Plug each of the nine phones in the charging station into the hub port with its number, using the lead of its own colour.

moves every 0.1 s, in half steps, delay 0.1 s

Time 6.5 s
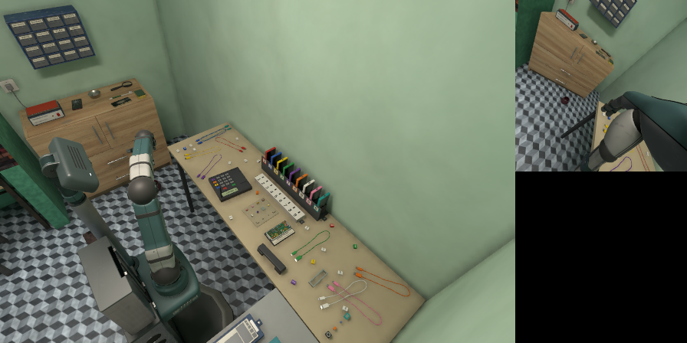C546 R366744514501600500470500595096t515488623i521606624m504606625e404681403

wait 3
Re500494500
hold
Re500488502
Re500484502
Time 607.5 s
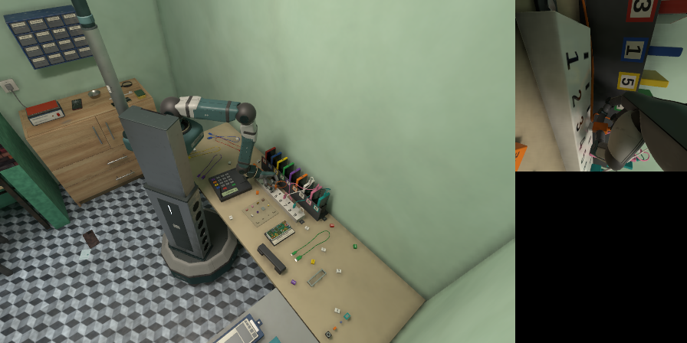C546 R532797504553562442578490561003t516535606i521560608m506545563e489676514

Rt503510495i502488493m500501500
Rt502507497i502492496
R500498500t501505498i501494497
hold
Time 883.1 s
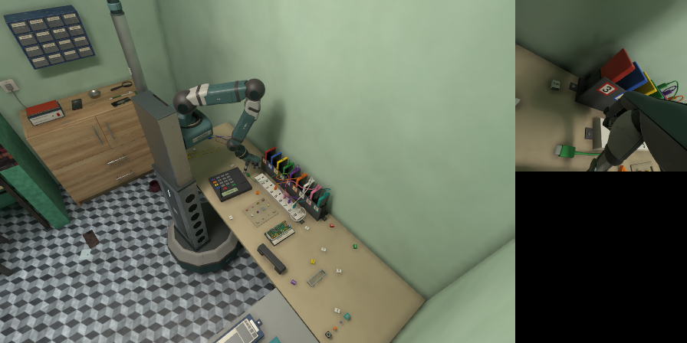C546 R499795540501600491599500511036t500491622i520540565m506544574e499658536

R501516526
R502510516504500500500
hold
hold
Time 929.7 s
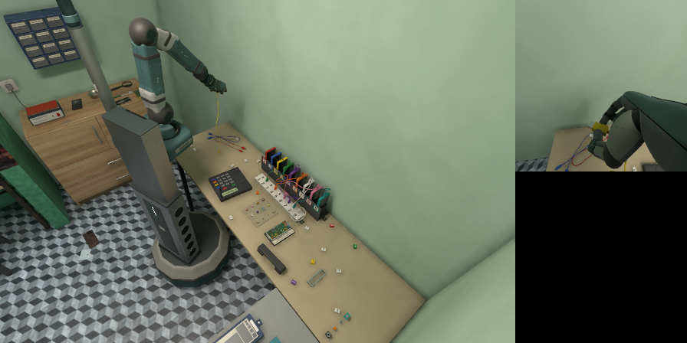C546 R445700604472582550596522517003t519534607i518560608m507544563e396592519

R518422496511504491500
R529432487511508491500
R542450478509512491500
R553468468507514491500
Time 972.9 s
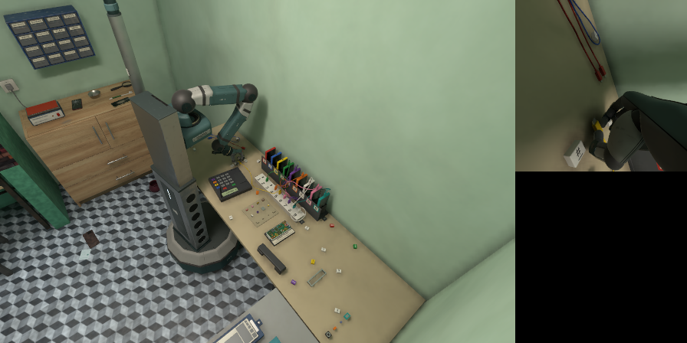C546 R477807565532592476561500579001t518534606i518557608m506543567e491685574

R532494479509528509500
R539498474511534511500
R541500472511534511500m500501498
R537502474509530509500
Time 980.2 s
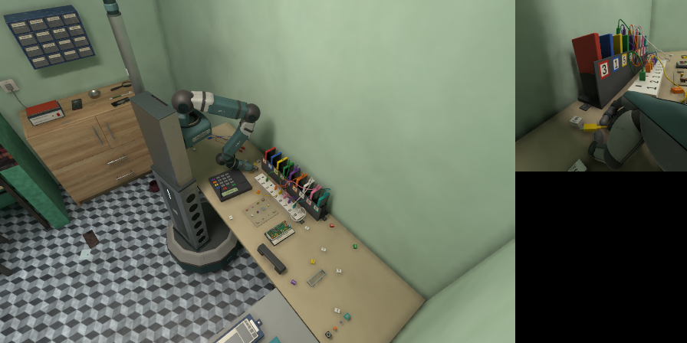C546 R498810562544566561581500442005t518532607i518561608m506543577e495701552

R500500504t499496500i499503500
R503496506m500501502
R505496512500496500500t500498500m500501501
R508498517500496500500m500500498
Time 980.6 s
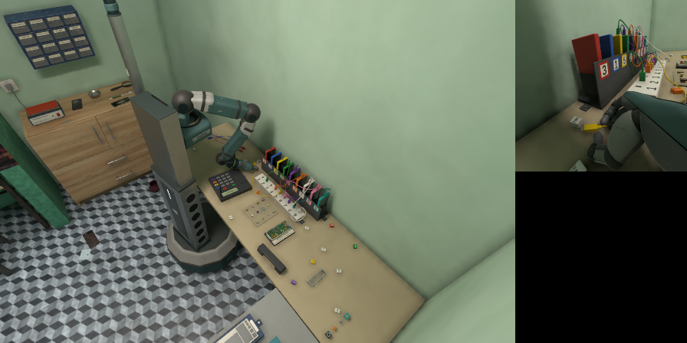C546 R498809562544566561581500442010t517529607i518564608m506544579e495700552

R512500519500496500500
R514502517500496500500
R507504511m500500499
R500506504m500500499
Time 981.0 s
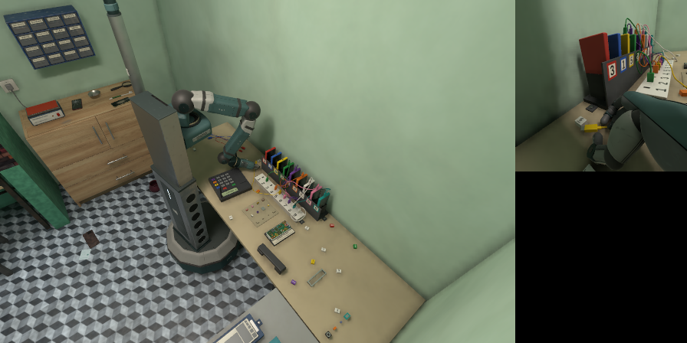C546 R501809565542566562583500444010t517529607i518564608m506544577e495699555

Rm500500498
hold
hold
Rm500499499
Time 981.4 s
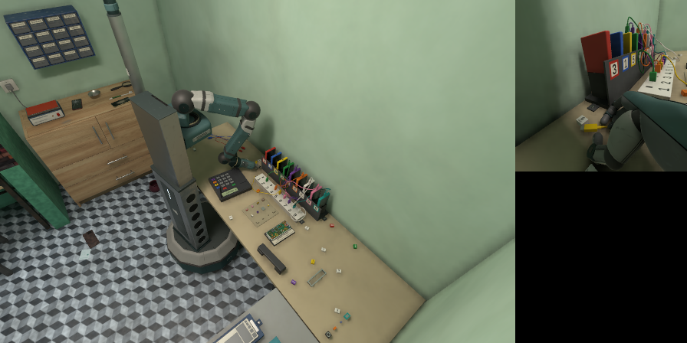C546 R501809566541566563583500445010t517529607i518564608m506545575e495699555

Rt500503499i500497499
Rt501510496i502491496m500499497
Rt502516493i503486493
R500502500t502515493i503487493m500500497
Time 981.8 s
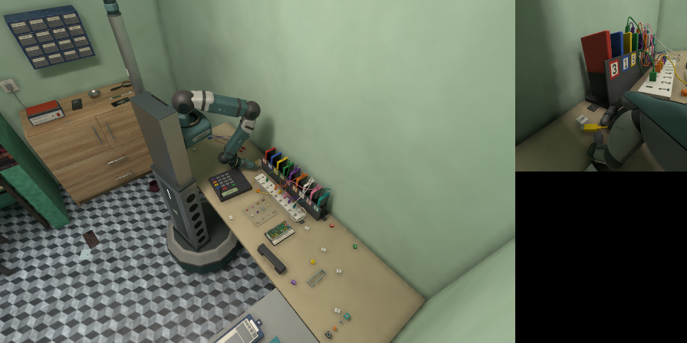C546 R501810566541566563583500445005t518532606i518561607m506544574e495699555

Rt501508497i501493498m500500497
Rt499492504i498508505m500500502
hold
R500500500500500500500
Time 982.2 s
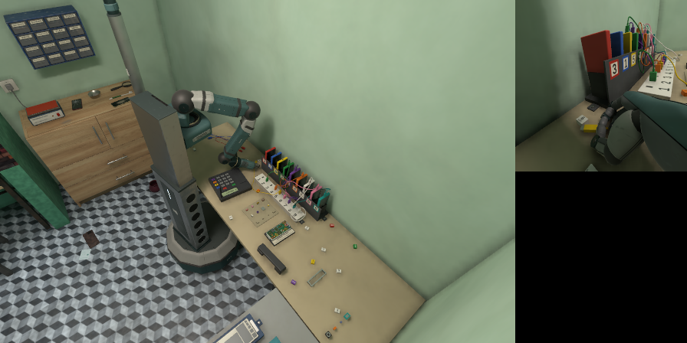C546 R501810566541566563583500445000t519541603i520554604m506544571e495699555

Ri499504502m500500503
Ri499503502m500499503
hold
Ri499503501m500500502
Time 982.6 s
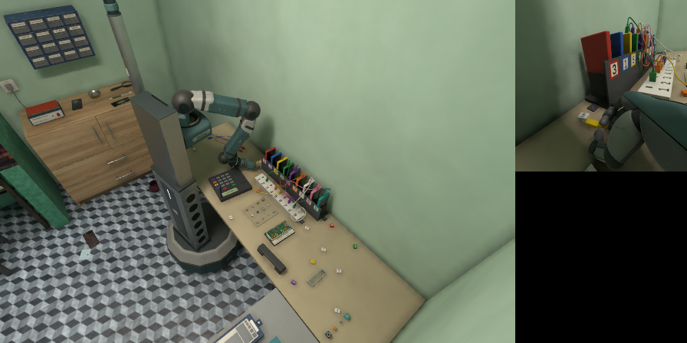C546 R501809565541566563583500445003t518533606i519560607m506543574e495699555

hold
Ri498503501
R502502502502500500500i498503502
Rm500501500
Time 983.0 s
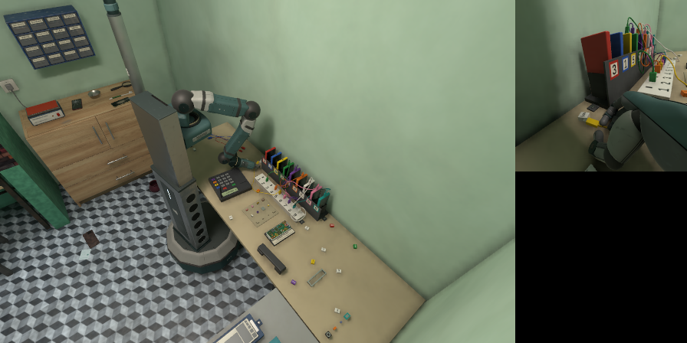C546 R501809565541566562583500445003t518533606i518560607m506543575e495699555

R500504500
Ri499503502
hold
hold
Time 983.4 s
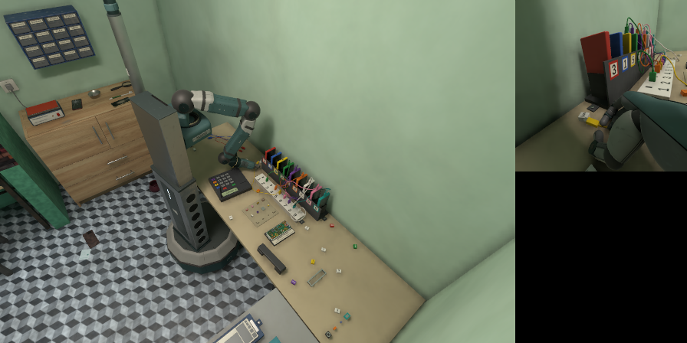C546 R501809565542566563583500445004t518533606i518561608m506544575e495699555

R498492498t500494500i498510501
R496480496500500502500i498511501
R493470495496500502500i498508500m500500499
R491464495492498505500i500499499
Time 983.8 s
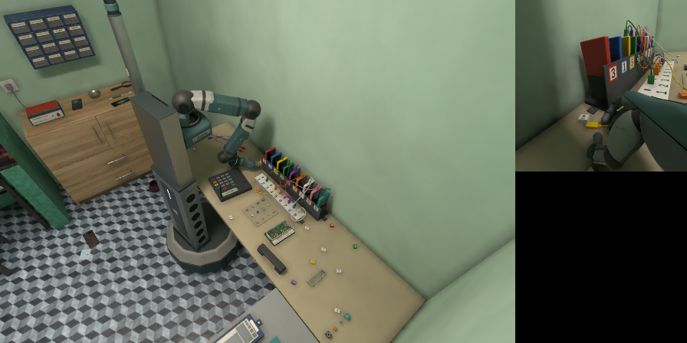C546 R500807565541566562583500444014t518528606i517570609m506544575e495697555

R494468497492496505500i501496499
R496476496492496505500
R498486498
R498492500i500499500
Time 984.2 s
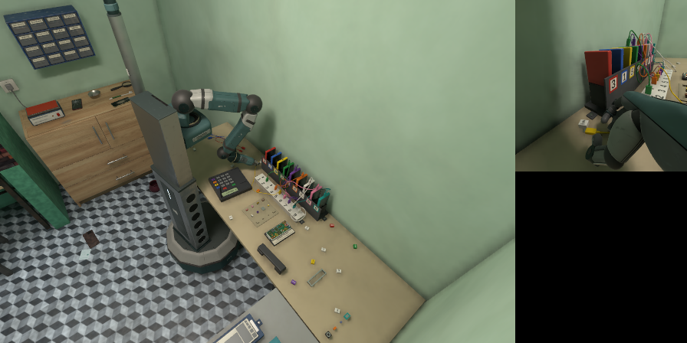C546 R499800564537571559584500446013t518527606i518567608m506544574e497688554

R500496500
R500498500498500500500
hold
hold
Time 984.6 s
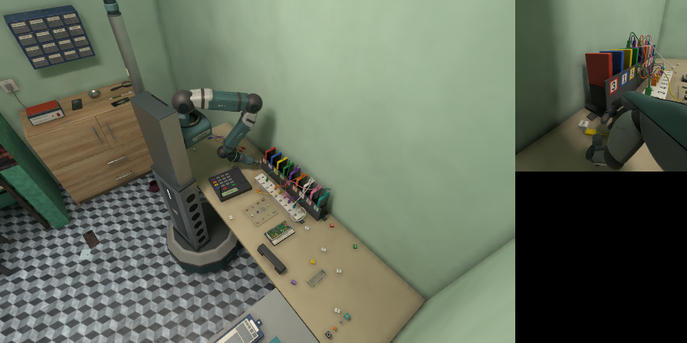C546 R499800564537572559585500447013t518527606i517567608m506544574e497688554

R500502500
hold
R500500500
hold
R500502500t500505500i501495500
R507516491496500504500
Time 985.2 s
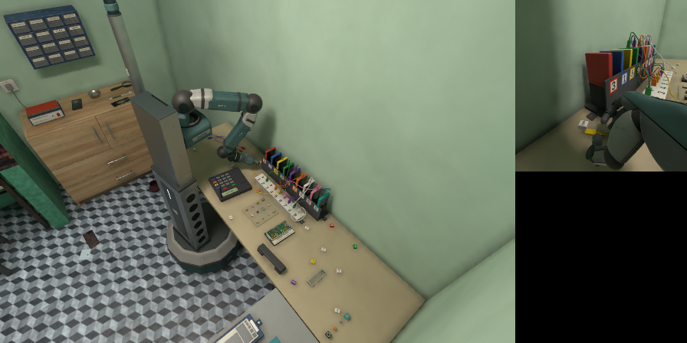C546 R499800564537572559585500447013t518527606i517566608m506544574e497688554

R512528485493500507500i500495500
R514532484492500505500
R513532487494500503500t500501500
R511528491496502502500t500498500
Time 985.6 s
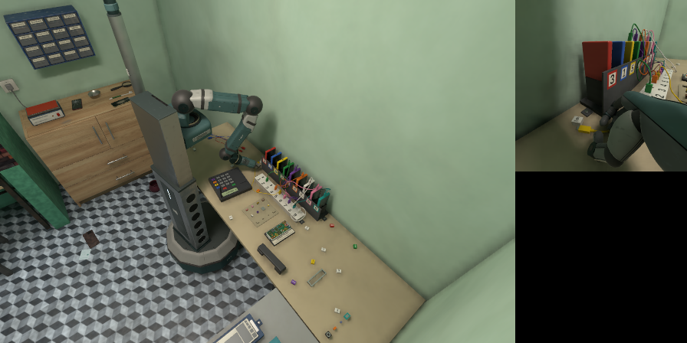C546 R501806561535576555584500446005t518532606i518561608m506544574e498689551

R507524493t500501499i501496498m500500499
R504516496t500501500i500499500m499500500
Rt500503499i500497499m500500499
Rt500505499i501496499m500500497
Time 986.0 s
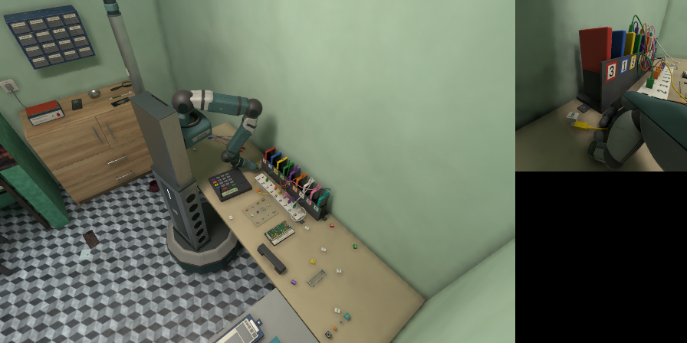C546 R502810560535577554584500446003t518533606i518559607m506544574e497692550

Rt500504499
Rm500500497
Rt500503499i500497499m500500497
Ri500497499m500500497
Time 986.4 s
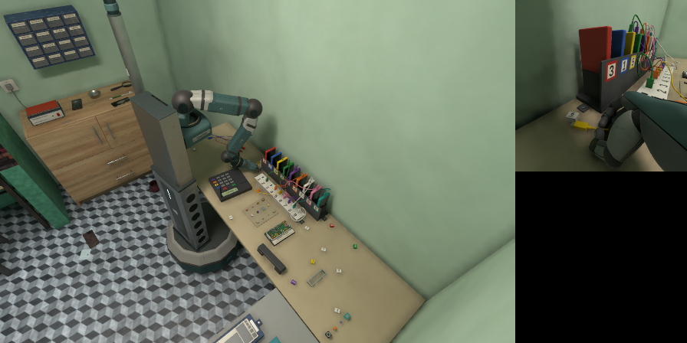C546 R502810560535577554584500446000t519537605i519555606m506544570e497693550

Rt500503499m500500497
Ri500498500m500500497
Rt499501501i500500501m500500497
Rt499500501m500501498
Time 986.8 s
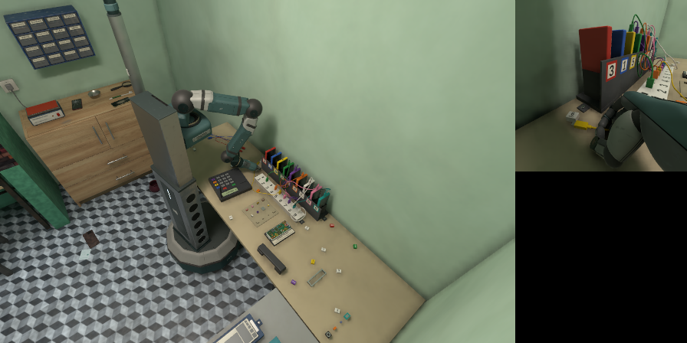C546 R502810560535577554584500446000t519539604i519553606m506544566e497693550

Ri500500501
Rm500500501
R500500500t499501500i500499500
R498498500i500498500
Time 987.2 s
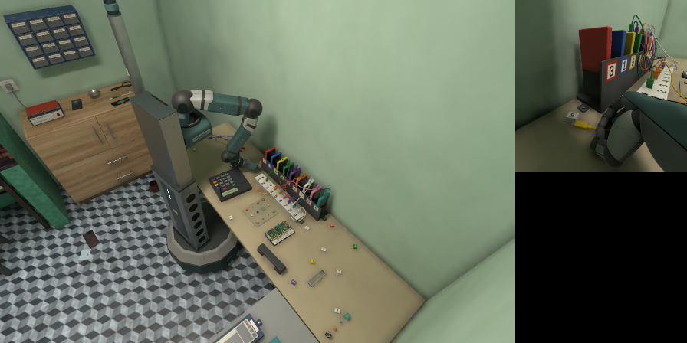C546 R502810560535577554584500446000t518539605i519553607m506544565e497693550

Rt500502499
R500500498t500501500m500500499
R493500489500502498500m500501500
R484498482500506498500
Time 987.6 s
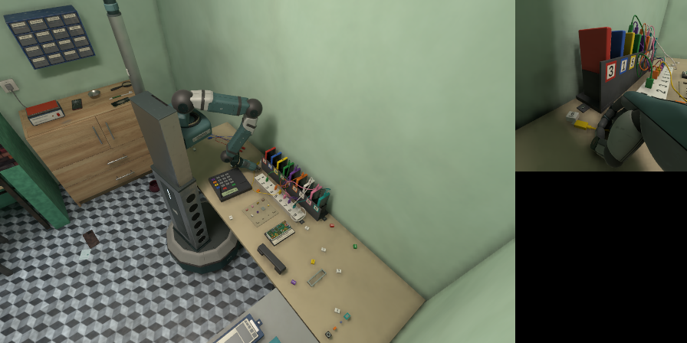C546 R502810559535577554584500445000t518539606i519553607m506544565e497692550

R478498478500506500500m500500501
R480500478500506500500t500502499
R488500485500504500500
Rm500500501
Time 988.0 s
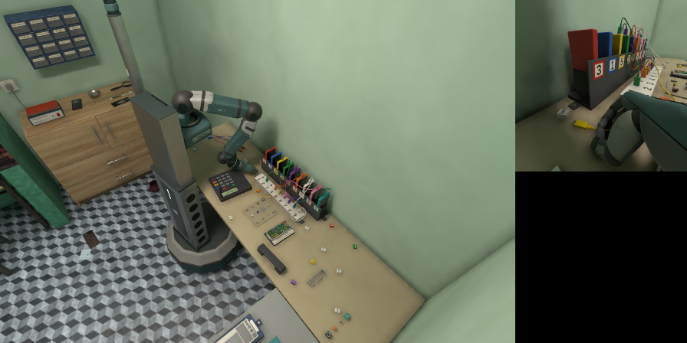C546 R498810555538577552581500442000t518539606i519553607m506544566e497695546

hold
R500500500
hold
Rt500499500i500502500m500500502
Rt500494501i499508501m500501503
Rt499490501i498512501m500499507
hold
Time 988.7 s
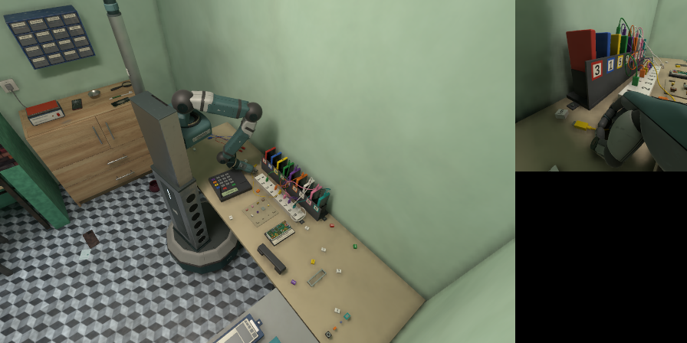C546 R498810554538577552581500442000t518538606i519555607m507544568e497695545

hold
Rt500498500
hold
hold
R500498500
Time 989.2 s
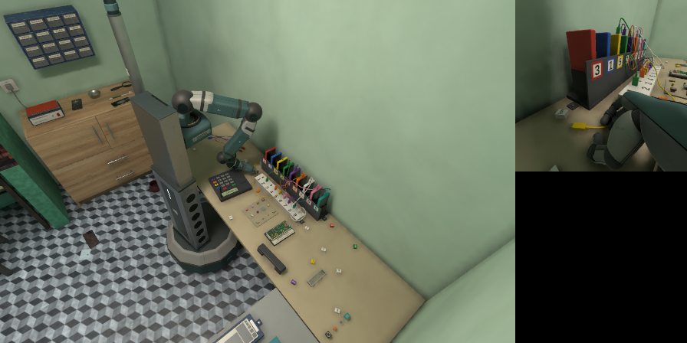C546 R498810554538577552581500442010t517529606i517565608m507543574e497695545

R498494500
R492480505504500498500
R487466511508500495500
R485462512508500495500
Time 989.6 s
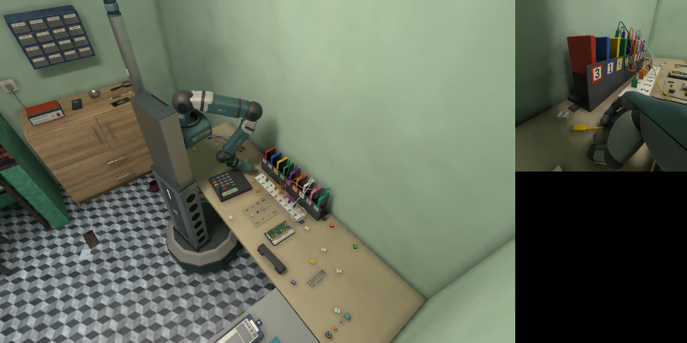C546 R497807555539575553581500441010t517529606i517565608m507543574e497694546

R489468511506500495500
R493478507504500498500
R496488504
R498496502502500500500
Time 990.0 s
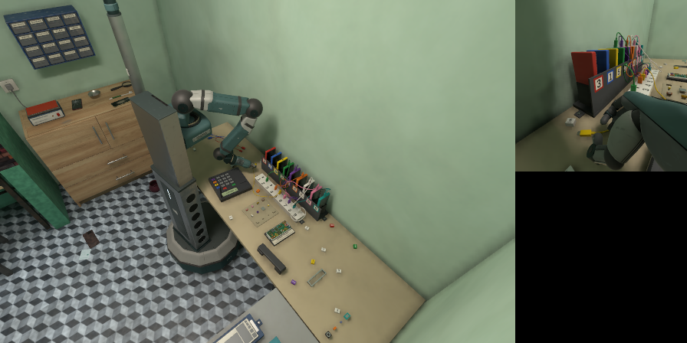C546 R495800557540572556581500441010t517529606i517565608m507543574e498691548

hold
hold
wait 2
R518514516502496498500
R535528530504494498500
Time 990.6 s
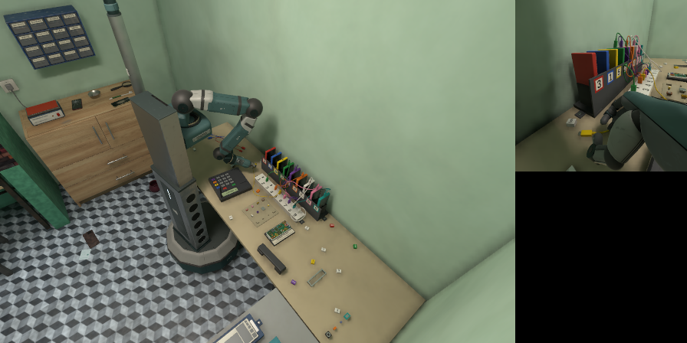C546 R494800557541572556581500441010t517529606i517565608m507543574e498691548

R537532530504494498500
R529530523504496498500
R515526512
R504522504
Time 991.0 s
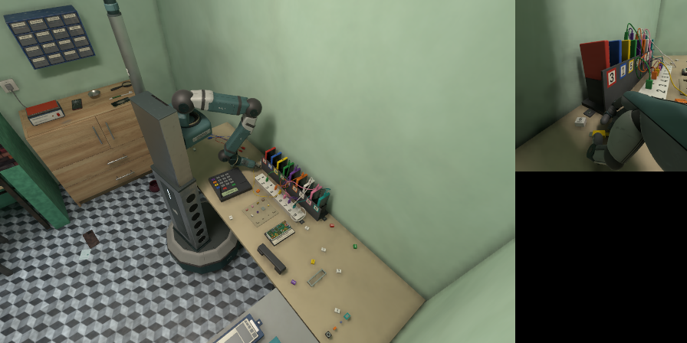C546 R502806563540569560583500445010t517529606i517565608m507543574e496694553

R500514500
hold
hold
Rm500501500
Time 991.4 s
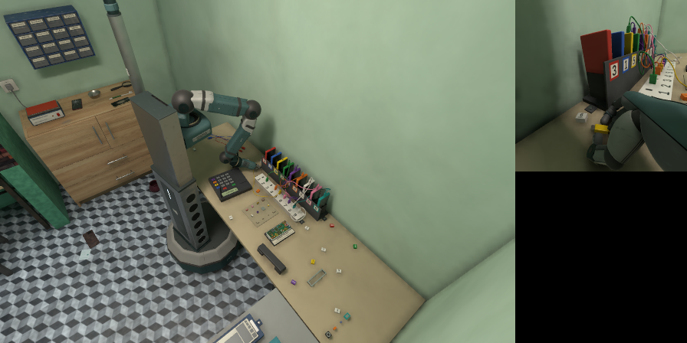C546 R502810564540569560583500445010t517529606i517565608m507543574e496697553

hold
Rt500503500i500499500
Rt501505498i501495498m500500499
Rt501512495i502489495m500500497
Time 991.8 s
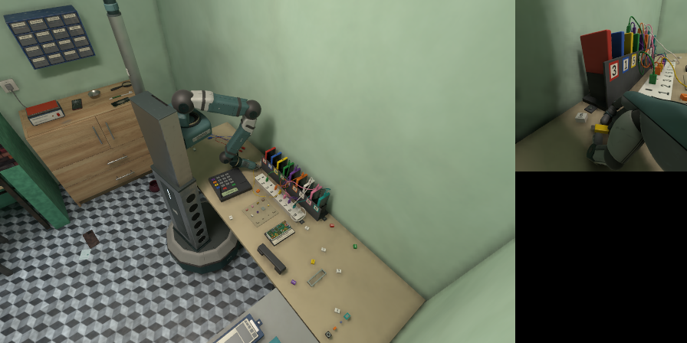C546 R502810564540569560583500445009t517530606i518564608m507544574e496697553

Rt502517492i503484491
Ri502487494m500500497
Rt501509496i502491496m500500497
Rt500506496i501493497m500500497
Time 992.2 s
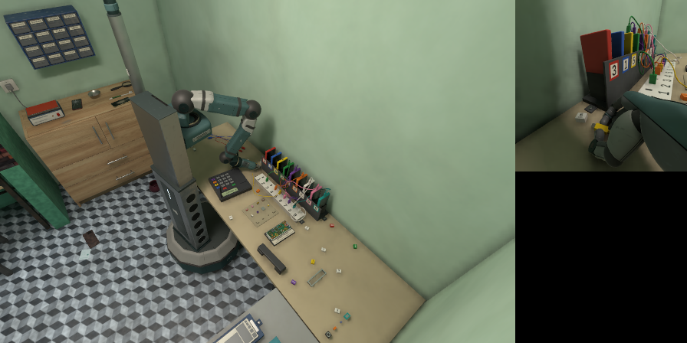C546 R502810564540569560583500445001t519536605i518559606m507544570e496697553

R498500500504502498500t500504497i501495498m500500497
R496502500508504495500t499502499i500497499m500500497
Rt499501500i500499500m500500497
Rt500499500i500500499m500500497
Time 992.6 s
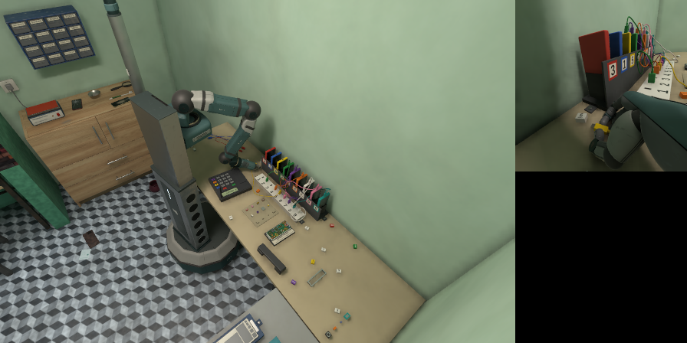C546 R502810564542567562582500443001t518535605i518559607m507544566e495699553

Ri500501500m500501498
Rt500501500i500499500m500500501
Rt500503500i500497500m500500503
Rt500509497i501492497
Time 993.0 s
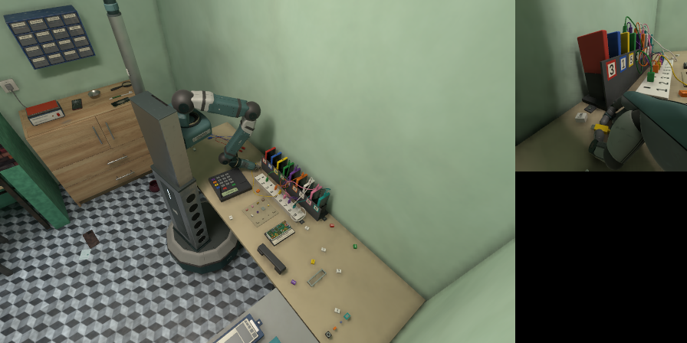C546 R502810564542566562582500443003t518534605i518560607m507544564e495699553

Rt502514493i503487493m500500501
Rt502517491i503484491m500500498
hold
Rt502517490m500500497
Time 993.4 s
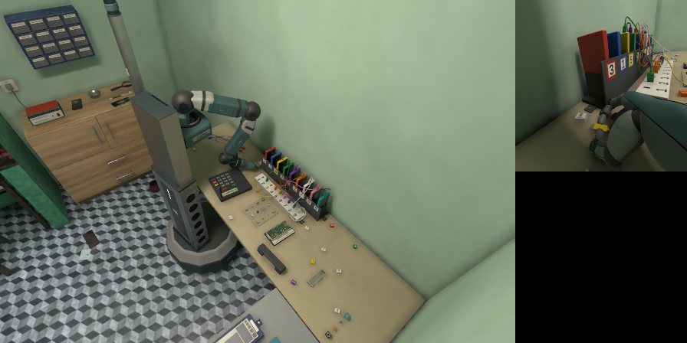C546 R502810564542566562582500443000t518536606i523558607m507544566e495699553

R500498502t502517489i501483489m500501498
R500492500t502518489
R500484500t503518488i503482488m500501499
R500482500
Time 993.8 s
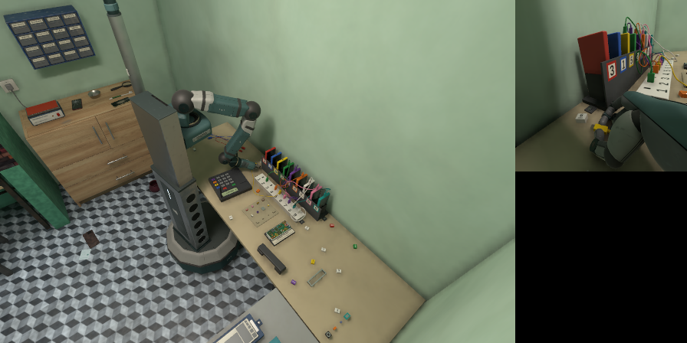C546 R502809564542566562582500443000t518536606i519559608m507545563e496698553

R500484500t502519487
R500490500t502520487i504481487
R500496500
hold
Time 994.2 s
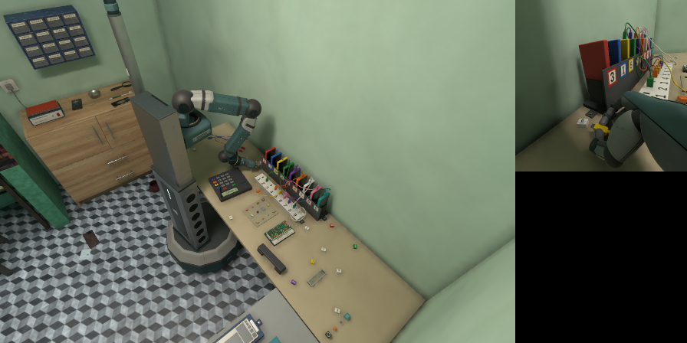C546 R502806564542566562582500443001t518536607i518558608m507545563e496695553

hold
R491472493500502502500
R484440482499504506500t502520486
R487420467494506515500t502521485i504480486
